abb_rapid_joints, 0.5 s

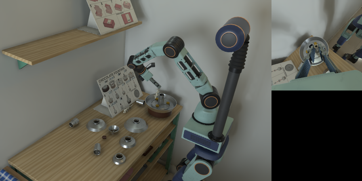R joints -26 37 -33 98 -19 75 128, 426 -143 1055, -41 -58 -71, -82 57 1, 17. Torso joints 400. Base. Camera -223 1291 1897, 43 -75 -50, -85 -53 6
MoveAbsJ [-26.3,37.2,-32.9,98.1,-19.2,75.1,128.5], vmax, fine, tool0;
g_MoveTo 17.2;
Set_torso [399.6];
Set_base [0.0,0.0,0.0];

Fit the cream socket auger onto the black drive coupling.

MoveAbsJ [-20.3,46.6,-36.1,90.8,-22.2,78.3,126.4], vmax, fine, tool0;
g_MoveTo 7.4;
Set_base [-0.1,-0.1,0.0];
